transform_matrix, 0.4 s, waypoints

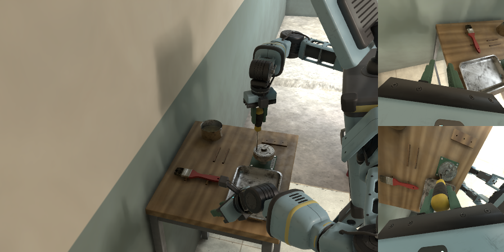R 401 -65 229, 0 0 -100, -85 -53 0, 29. L 438 367 179, 64 -30 -71, -42 -91 1, 31. Base. Camera 209 1133 1053, 30 -76 -57, -94 -33 -7
right matrix: 0.527 -0.850 0.001 0.401 -0.850 -0.527 0.004 -0.065 -0.002 -0.003 -1.000 0.229; gripper: 0.029
left matrix: 0.644 -0.417 0.641 0.438 -0.290 -0.909 -0.300 0.367 0.708 0.008 -0.707 0.179; gripper: 0.031
base: 0.000 0.000 0.000

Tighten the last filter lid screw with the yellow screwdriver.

right matrix: 0.887 -0.463 0.003 0.399 -0.463 -0.887 -0.001 -0.066 0.003 -0.001 -1.000 0.234; gripper: 0.001
